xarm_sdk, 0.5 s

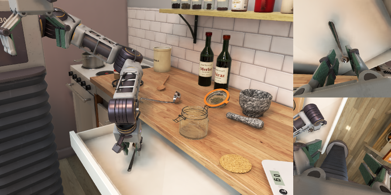R 509 18 1307, 0 0 -100, 0 -100 0, 112. L 523 288 924, -33 40 -86, -76 -65 -1, 32. Camera 1140 -194 1421, -70 62 -36, 67 75 0
right.set_servo_cartesian([509.0, 17.9, 1307.3, 179.9, 0.2, 0.0])
right.set_gripper_position(849)
left.set_servo_cartesian([523.0, 287.8, 924.1, -179.6, 30.9, -49.6])
left.set_gripper_position(244)

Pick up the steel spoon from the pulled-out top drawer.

right.set_servo_cartesian([507.8, 18.7, 1307.4, 180.0, 0.1, 0.0])
left.set_servo_cartesian([529.6, 278.2, 935.4, -179.7, 47.1, -49.7])
